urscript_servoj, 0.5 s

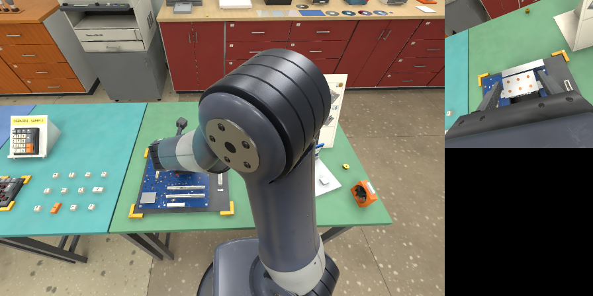R joints -50 29 105 -65 33 101, 444 292 136, 66 2 -75, 2 -100 -1, 80. Torso joints 510. Base. Head 0 52. Camera 15 154 688, 62 0 -79, 0 -100 0
servoj([-0.8802, 0.5031, 1.8326, -1.1273, 0.5825, 1.7688])
rq_move(70)
set_torso([0.510])
set_base([0.000, 0.000, 0.0000])
set_head([-0.0021, 0.9072])

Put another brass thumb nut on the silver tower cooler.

servoj([-0.6259, 0.5507, 1.6382, -0.6185, 0.4474, 1.1638])
rq_move(159)
set_base([0.000, 0.000, -0.0003])
